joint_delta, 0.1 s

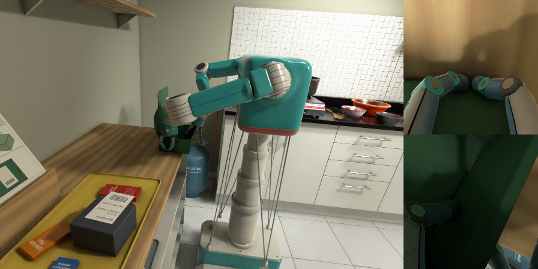R joints 73 38 -107 125 -155 76 46, 371 -126 826, 52 7 -85, -18 -96 -19, 36, tips 0 -27 124, 96 0 108, 0 22 123, -95 0 109. L joints 66 28 -79 91 -115 80 124, 437 82 824, 8 3 -100, 69 72 8, 9, tips 0 11 122, 13 0 123, 0 -11 122, -12 0 123. Torso joints 481. Base. Camera 201 1055 1303, 7 -93 -37, -99 -10 7

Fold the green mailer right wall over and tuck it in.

R499504498503497500501495t500502500i499500501m500495500r499500499 L501499499499498502502491t501475481i471499479m504533472r526499482 B500500500
